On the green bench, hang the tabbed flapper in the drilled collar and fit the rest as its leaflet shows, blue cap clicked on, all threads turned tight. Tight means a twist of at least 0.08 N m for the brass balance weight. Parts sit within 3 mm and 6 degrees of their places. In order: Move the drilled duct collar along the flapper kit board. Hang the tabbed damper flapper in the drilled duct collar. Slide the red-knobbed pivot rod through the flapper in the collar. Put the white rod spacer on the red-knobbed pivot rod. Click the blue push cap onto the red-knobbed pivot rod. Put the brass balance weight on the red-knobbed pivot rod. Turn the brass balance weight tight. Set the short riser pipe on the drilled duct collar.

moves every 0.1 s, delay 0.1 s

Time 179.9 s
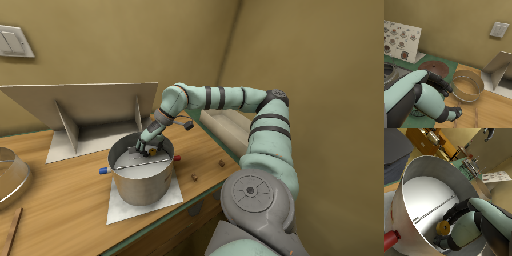C536 R481586328506600504420507440033t512516604i518562605m504562605e568534341 L394545238538566565592480467031t513483604i518439605m504439605e414530131 E447530

R501499499500463500500
R501499500500453500500e468513514
R501499500500449500500
R501499499500449500500
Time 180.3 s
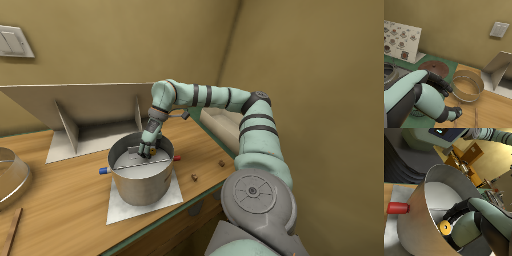C536 R481586328501600506473506404033t512516604i518562605m504562605e556539346 L394545238538566565592480467031t513483604i518439605m504439605e414530131 E447530

R501498498501456500500
R501498499501466499500t500503500i499498500m500498500
R501499499501479499500t500506500i499496500m500496500
R501499499501491500500i500496500m500496500
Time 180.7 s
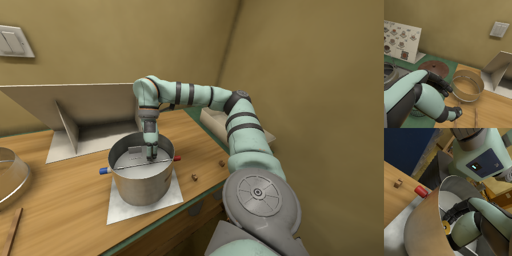C536 R481586328498600506523506403031t513518604i518561605m504561605e547541348 L394545238538566565592480467031t513483604i518439605m504439605e414530131 E447530

R501498500500498500500t500505500i500496500m500496500
R501499500500501500500t500504500i500496500m500496500
Rt500499500i500496500m500496500
R501499499500499500500i500501500m500496500
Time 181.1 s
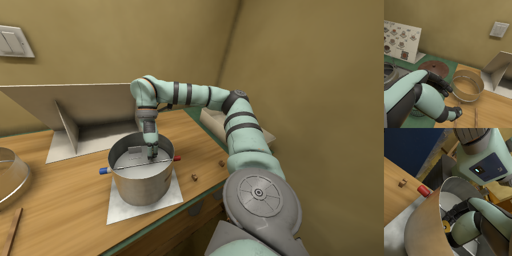C536 R481586328498600506526506404022t513522605i518557605m504556605e545541348 L394545238538566565592480467031t513483604i518439605m504439605e414530131 E447530

R501498499500500500500t500501500i500499500m499500500
Rt501509498i500496499m500500499
R501500500500501500500t501514497i500492498m500498499
R501501500500502500500t501508498i500495499m500498499
